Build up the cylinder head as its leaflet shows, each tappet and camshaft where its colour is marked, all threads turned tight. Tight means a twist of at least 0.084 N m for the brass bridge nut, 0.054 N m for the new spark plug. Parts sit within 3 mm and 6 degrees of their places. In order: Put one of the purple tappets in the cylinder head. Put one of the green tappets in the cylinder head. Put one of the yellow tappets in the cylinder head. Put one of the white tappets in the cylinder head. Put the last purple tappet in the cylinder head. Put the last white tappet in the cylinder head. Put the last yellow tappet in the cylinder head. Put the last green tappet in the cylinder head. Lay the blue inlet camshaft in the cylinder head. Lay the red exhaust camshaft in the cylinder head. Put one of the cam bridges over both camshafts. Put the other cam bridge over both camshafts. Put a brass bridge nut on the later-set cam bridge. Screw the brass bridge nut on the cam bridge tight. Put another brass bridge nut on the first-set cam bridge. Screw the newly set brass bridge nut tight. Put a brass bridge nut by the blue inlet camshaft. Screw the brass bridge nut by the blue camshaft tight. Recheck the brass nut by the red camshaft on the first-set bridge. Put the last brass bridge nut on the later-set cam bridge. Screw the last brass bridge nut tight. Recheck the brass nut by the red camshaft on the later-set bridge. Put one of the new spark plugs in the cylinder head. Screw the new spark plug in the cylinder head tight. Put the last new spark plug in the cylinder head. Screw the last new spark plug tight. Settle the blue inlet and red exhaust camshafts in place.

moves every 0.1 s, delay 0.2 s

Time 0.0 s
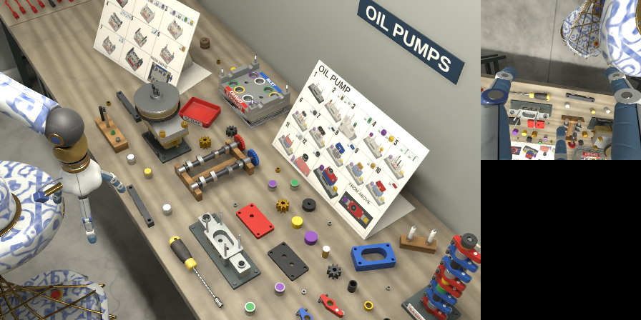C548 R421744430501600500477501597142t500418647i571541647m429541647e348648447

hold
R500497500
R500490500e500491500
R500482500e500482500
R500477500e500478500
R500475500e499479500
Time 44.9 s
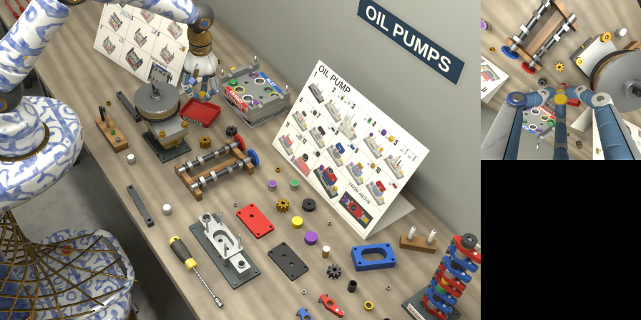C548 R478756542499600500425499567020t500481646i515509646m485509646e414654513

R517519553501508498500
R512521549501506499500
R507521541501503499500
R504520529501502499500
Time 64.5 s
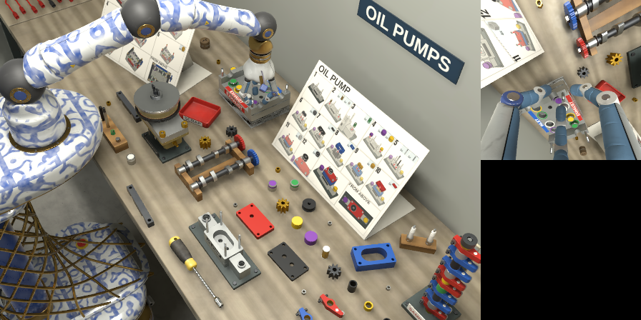C548 R516770548497600503409496541035t500474647i522513647m477513647e445681522

R504520485
R501514495
R500507498500500500500
R500503499
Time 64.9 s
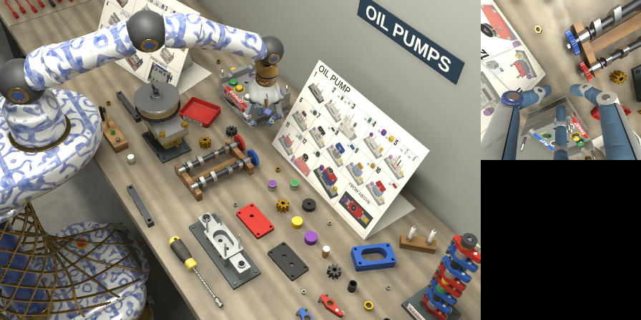C548 R519779538496600503410495544035t500474647i522513647m477513647e448686515

hold
hold
hold
B502496500
B508487500
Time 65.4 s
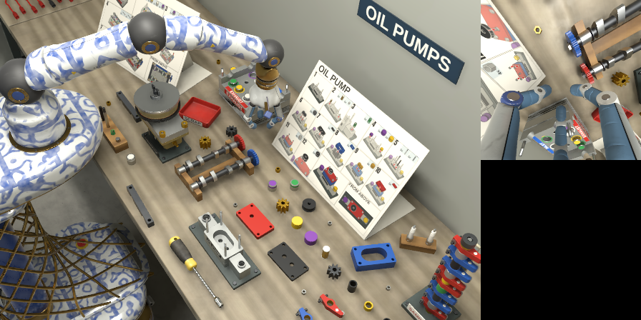C548 R519780537496600503410495544035t500474647i522513647m477513647e449687515

B515477500
B516474500
B512481500
hold
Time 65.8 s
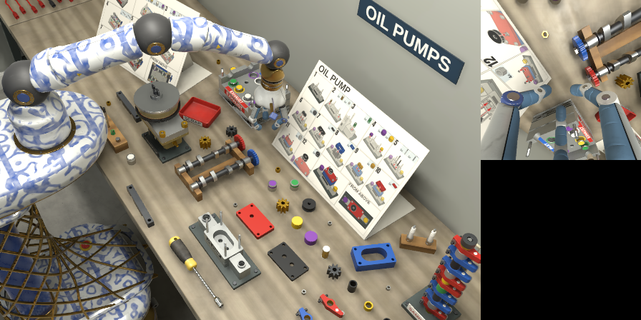C548 R525780535496600503410495544035t500474647i522513647m477513647e455687512

hold
hold
hold
hold
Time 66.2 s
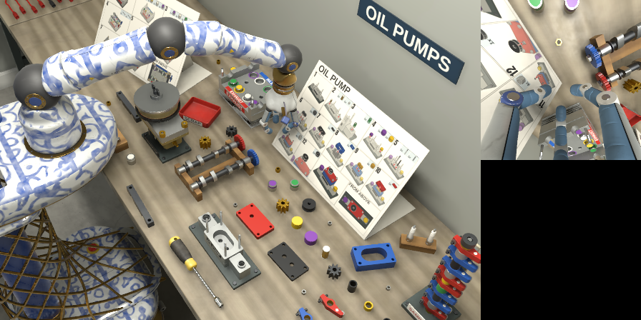C548 R530780533496600503410495544035t500474647i522513647m477513647e460687510

hold
R500500493t500499500i501501500m499500500
R500500484500501500500t500498500i502501500m498501500
R499501473500502501500
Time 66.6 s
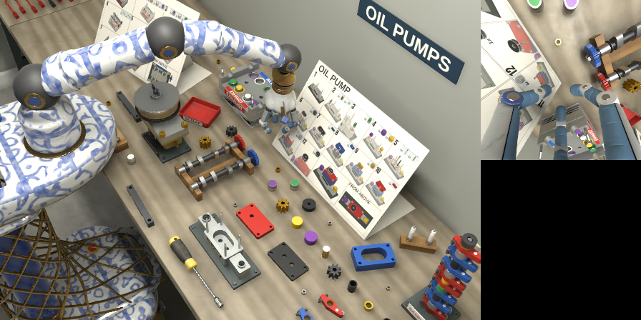C548 R530780532496600503410495544035t500474647i522513647m477513647e460687510

R499502463501504501500
R499503451501507502500
R498504445501509502500
R499508449501508502500
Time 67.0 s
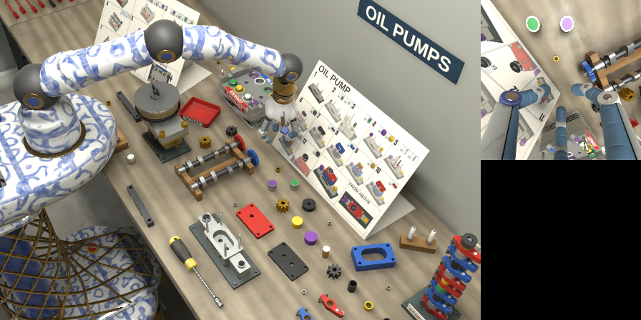C548 R530781521495600504412494547039t500473647i524514647m476514647e460685504

R499511456501507502500
R499513469
R500513481500502501500
R500510491
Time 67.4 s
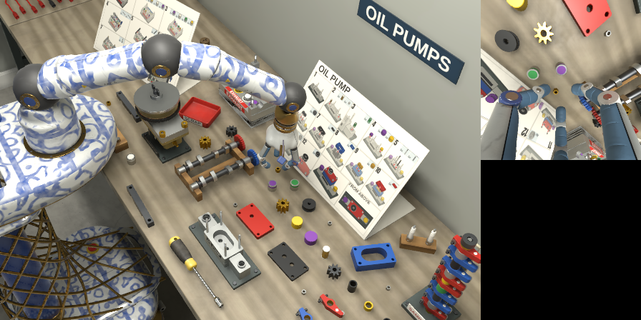C548 R529784499492599507419490557040t500472647i524514647m476514647e460687491

R500506497
hold
hold
R500500500
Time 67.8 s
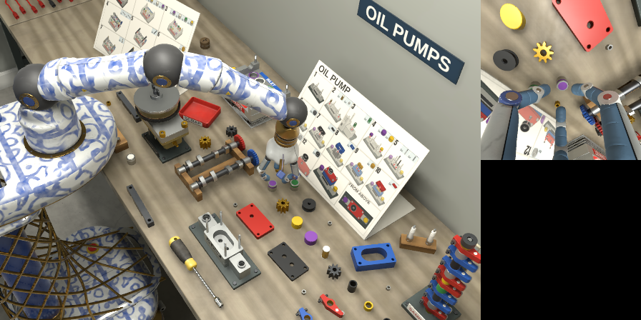C548 R529789494491599507420489559040t500472647i524514647m476514647e461690489

hold
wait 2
R500505501
R500510501
R500516501
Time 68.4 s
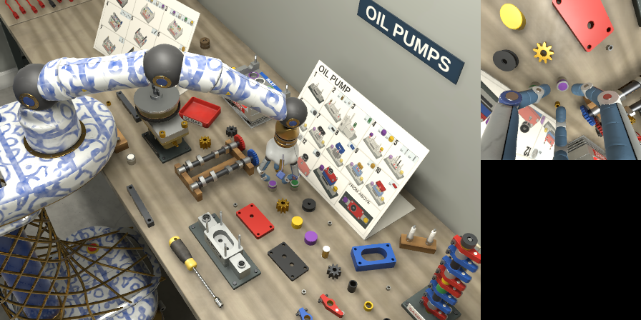C548 R529789494492599507420489559040t500472647i524514647m476514647e461690489

R499520500
R500519500
R500515500
R500510500
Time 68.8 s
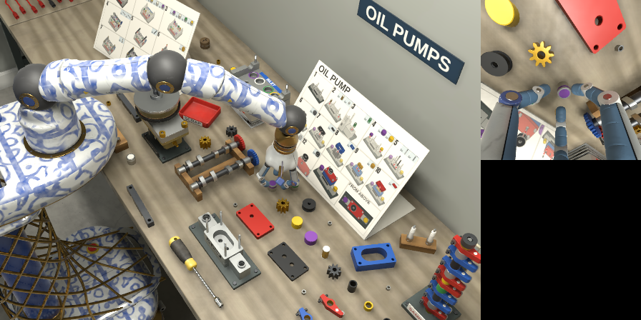C548 R529796494491599507420489559040t500472647i524514647m476514647e462694489

R500505500
R500502500
hold
hold
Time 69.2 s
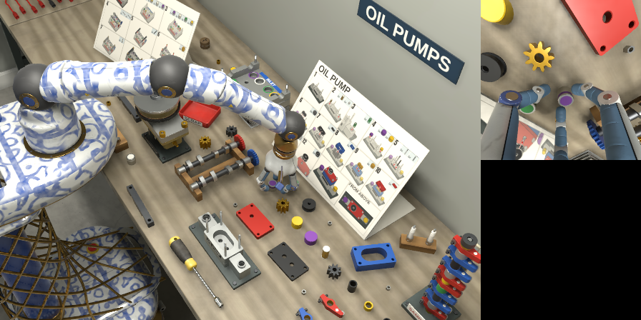C548 R529800494491599507420489559040t500472647i524514647m476514647e463698489

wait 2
Rt500506502i493496499m506496500
hold
Rt500507502i493496500m506496501
Rt500510499i496498500m505498500
Rt500512498i495498500m506497499
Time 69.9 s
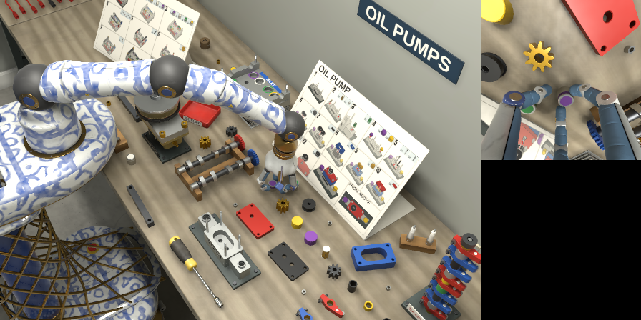C548 R529800494492599507420489559031t500476648i520511647m479512647e463698489

Ri493498499m509496498
Ri492498498m510496497
Rt500504498i490498496m512496495
Rt500506497m512497495
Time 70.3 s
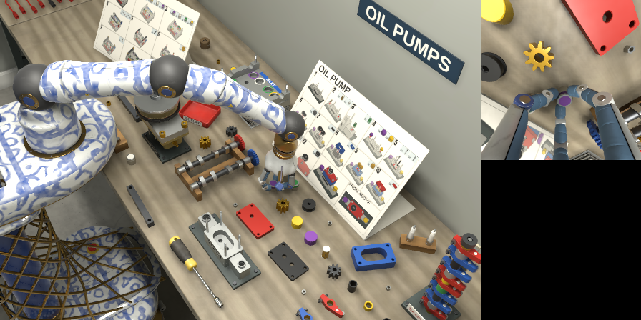C548 R529800494492599507420489559020t500487648i519510648m481510648e463698489

Rt500508496i490499496m513497495
hold
hold
R500494500
R500486502
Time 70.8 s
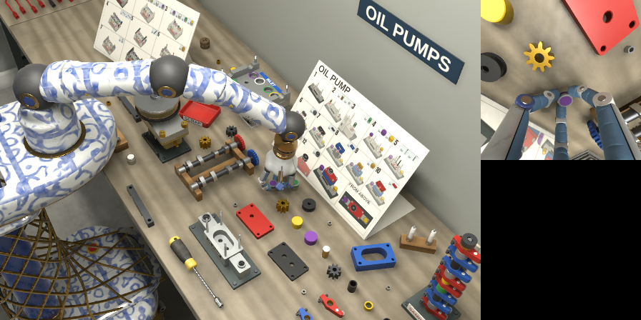C548 R529800494492599507420489559019t500490647i519511648m482511648e463698489

R500477507500502500500
R501470514500505500500
R502464522499510501500
R503460527499515501500
